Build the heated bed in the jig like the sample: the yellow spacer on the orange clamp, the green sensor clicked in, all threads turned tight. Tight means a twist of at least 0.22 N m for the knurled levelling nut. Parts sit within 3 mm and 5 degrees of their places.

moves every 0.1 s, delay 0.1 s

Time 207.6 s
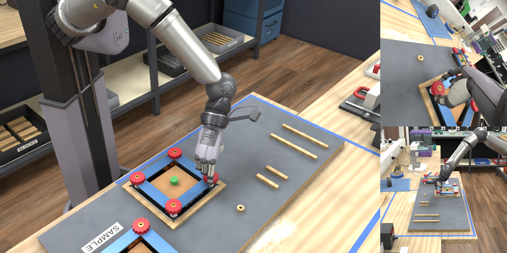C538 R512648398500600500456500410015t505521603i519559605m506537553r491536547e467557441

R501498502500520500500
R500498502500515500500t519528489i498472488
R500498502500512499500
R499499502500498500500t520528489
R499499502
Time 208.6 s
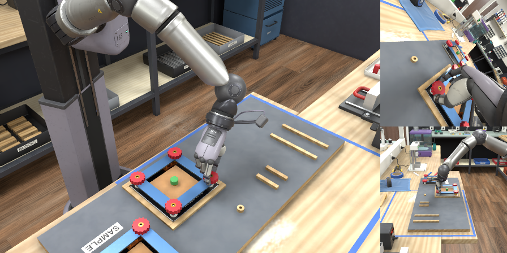C538 R512648398500600500448500415016t508520604i516560605m506537553r491536547e468559441

R498497501t499500500i500501500
Rt500498500i500502500
R498497501t500497500i500503500
Rt501496500i500504500
Rt503488500i498511500m500499504r500499504
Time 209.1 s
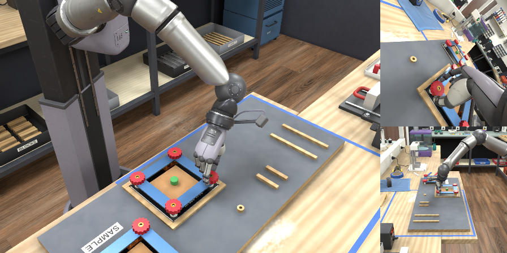C538 R512648398500600500446500416022t507516604i517564606m506537553r491536547e468559441

Rt504491500i497508500m500498506r500498505
Rt504494500i497504499m500499507r500498505
Rm500500505r500499505
R499497501t502496500i499503499m500501504
R499487501t501495500i499505500
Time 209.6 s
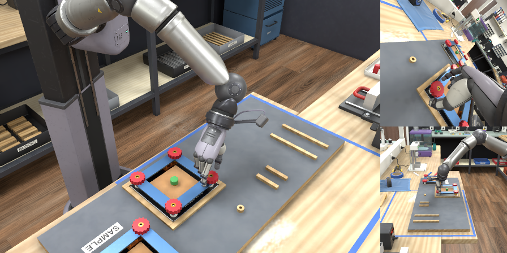C538 R512648398500600500446500416034t512507604i513571605m506536561r491533554e468559441

R499474502
R496457505
R492446509
R484446517e473462511
R477454524e471463514
